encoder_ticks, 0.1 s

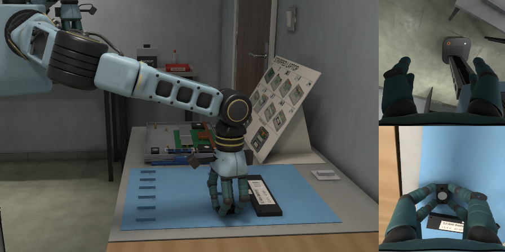R joints 36 86 -54 79 -90 71 90, 391 -576 19, 0 0 -100, 14 99 0, 19, tips 19 -16 131, 19 18 131, -19 18 131, -19 -16 131. L joints 120 75 -76 144 -49 107 -13, 239 221 307, 0 0 -100, 0 -100 0, 112, tips 19 66 131, 19 -66 131, -19 -66 131, -19 66 131. Torso joints 677. Base. Camera -30 -1238 427, 43 86 -28, 90 -44 0
2455,3022,1431,2947,1024,2860,3076,19,19,-16,131,19,18,131,-19,18,131,-19,-16,131,3416,2903,1188,3687,1495,3271,1894,112,19,66,131,19,-66,131,-19,-66,131,-19,66,131,677,0,0,2048

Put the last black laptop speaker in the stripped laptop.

2466,3040,1442,2962,1030,2884,3078,4,19,-6,127,19,1,124,-19,2,124,-19,-2,125,3416,2904,1189,3687,1496,3271,1895,112,19,66,131,19,-66,131,-19,-66,131,-19,66,131,677,0,0,2048
